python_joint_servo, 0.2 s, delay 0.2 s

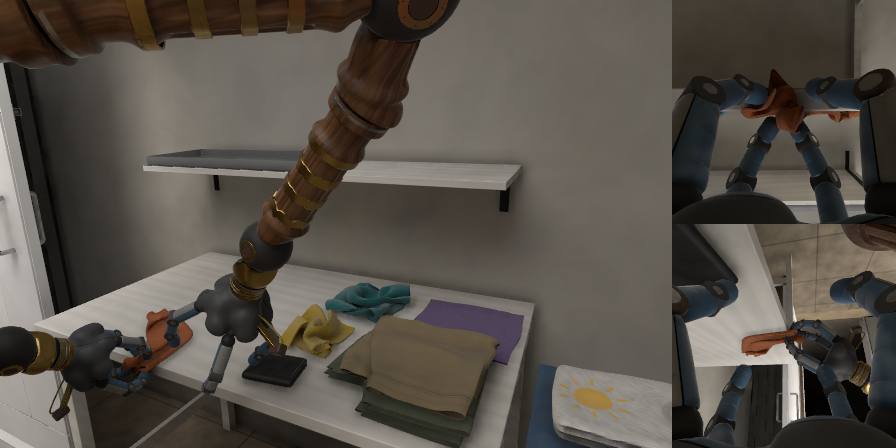R joints 56 99 -144 126 61 -8 -47, 465 -187 109, 10 56 -82, -59 70 40, 130, tips 0 -75 179, 75 0 179, 0 75 179, -75 0 179. L joints -12 -31 -18 118 -48 -39 2, 484 75 8, 85 1 -53, -38 71 -60, 44, tips 0 45 179, 37 0 179, 0 -19 179, -18 0 179. Torso joints 434. Base. Camera -96 -759 545, 85 46 -25, 47 -88 -3
right.servo_j([0.974, 1.735, -2.509, 2.206, 1.063, -0.136, -0.814])
right.gripper.move(0.130)
right.move_thumb(0.000, -0.075, 0.179)
right.move_index(0.075, 0.000, 0.179)
right.move_middle(0.000, 0.075, 0.179)
right.move_ring(-0.075, 0.000, 0.179)
left.servo_j([-0.203, -0.548, -0.310, 2.052, -0.831, -0.688, 0.035])
left.gripper.move(0.044)
left.move_thumb(0.000, 0.045, 0.179)
left.move_index(0.037, 0.000, 0.179)
left.move_middle(0.000, -0.019, 0.179)
left.move_ring(-0.018, 0.000, 0.179)
torso.move(0.434)
base.move(0.000, 0.000, 0.000)

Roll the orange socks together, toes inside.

right.move_thumb(0.000, -0.074, 0.179)
left.servo_j([-0.205, -0.553, -0.311, 2.061, -0.830, -0.692, 0.032])
left.gripper.move(0.038)
left.move_index(0.037, -0.001, 0.179)
left.move_middle(0.000, -0.012, 0.179)
left.move_ring(-0.008, 0.000, 0.179)
